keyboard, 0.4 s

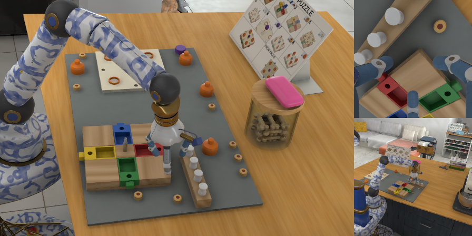R 71 1049 1083, 11 99 9, -88 14 -46, 64, tips 0 -40 146, 35 20 146, -35 20 146. Base. Camera 1152, 6 64 77, 100 -9 0

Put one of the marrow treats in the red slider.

> d59 w17 k6 q28 l3
